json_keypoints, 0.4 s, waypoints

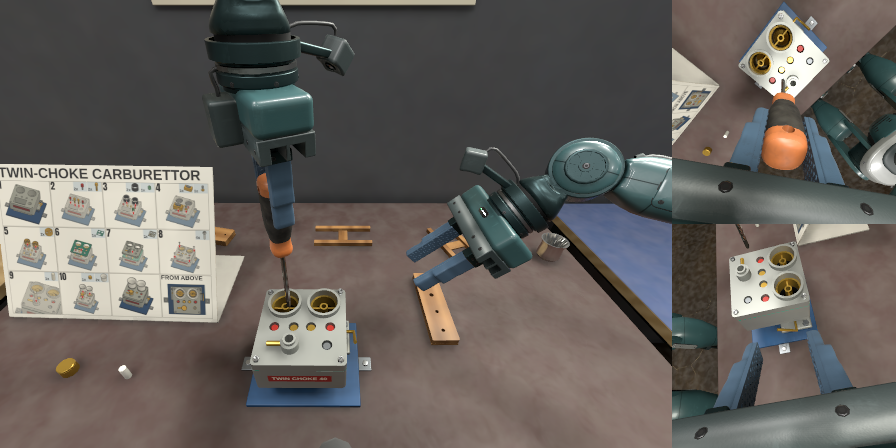R 415 -118 219, 1 72 -70, 100 0 1, 43. L 382 62 342, 0 0 -100, -88 -47 0, 31. Base. Head 0 37. Camera 116 0 518, 80 0 -60, 0 -100 0
{"right": {"points": [414.5, -203.8, 302.8, 383.7, -117.9, 218.8, 446.9, -117.9, 219.3]}, "left": {"points": [382.7, 61.5, 461.5, 360.0, 49.9, 341.6, 404.7, 73.9, 341.5]}, "base": [0.0, 0.0, 0.000], "head": [-0.002, 0.646]}

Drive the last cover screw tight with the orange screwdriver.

{"right": {"points": [414.5, -203.8, 302.7, 383.6, -117.9, 218.7, 446.8, -117.8, 219.2]}, "left": {"points": [405.7, 38.9, 462.2, 404.0, 29.2, 342.1, 407.5, 48.9, 342.2]}, "base": [-0.1, 0.2, 0.000]}
